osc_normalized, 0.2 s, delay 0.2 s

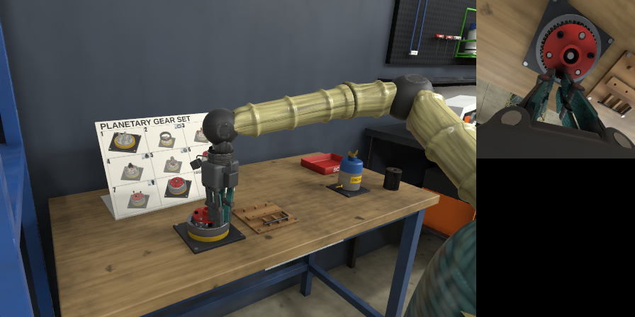R 690 -27 80, 1 0 -100, 16 -99 0, 14. Base. Camera 66 376 473, 77 -56 -31, -58 -81 3

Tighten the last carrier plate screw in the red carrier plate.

[0.000, -0.005, -0.005, 0.000, 0.003, 0.013, 1.00, 0.000, 0.000, 0.000]
